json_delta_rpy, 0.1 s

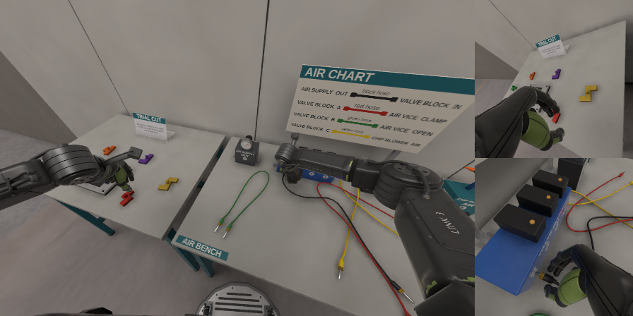R 600 -198 50, 48 24 -84, -21 -90 -38, 22, tips 15 28 124, 24 65 125, 6 65 125, -10 41 64, -21 39 57. L 395 377 205, -1 0 -100, -86 -50 1, 27, tips 15 -26 124, 23 -68 125, 6 -68 125, -10 -40 66, -21 -39 60. Base. Camera 105 6 629, 71 4 -70, 5 -100 0

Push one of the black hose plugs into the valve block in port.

{"right": {"position": {"x": -2.4, "y": 0.8, "z": -0.4}, "rotation": {"roll": -1.4, "pitch": -3.0, "yaw": -1.2}, "little": {"little_x": -0.2, "little_y": 0.0, "little_z": 1.1}}, "left": {"grip": 0.28}}
